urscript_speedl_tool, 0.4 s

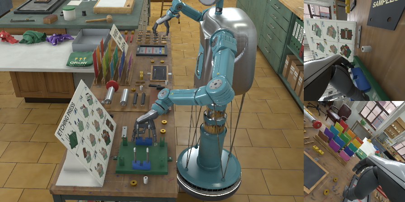R 66 739 2052, 0 100 0, -100 0 3, 60, tips 15 10 124, 21 84 125, 4 85 125. L -36 909 1121, -2 71 -70, 100 0 -4, 60, tips 16 4 125, 15 -98 126, 6 -44 72. Base. Camera 949, 0 53 85, 100 0 0

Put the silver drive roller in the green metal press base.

speedl(in_tool([0.000, 0.000, 0.000, 0.00, 0.00, 0.00]), a=5) # right
rq_move(96) # right
set_thumb([0.000, 0.000, 0.000]) # right
set_index([0.000, 0.000, 0.000]) # right
set_middle([0.000, 0.000, 0.000]) # right
speedl(in_tool([-0.014, 0.000, -0.014, 0.00, 0.00, 0.00]), a=5) # left
rq_move(96) # left
set_thumb([0.000, 0.000, 0.000]) # left
set_index([0.000, 0.000, 0.000]) # left
set_middle([0.000, -0.001, 0.003]) # left
set_base([0.000, 0.000, 0.000])
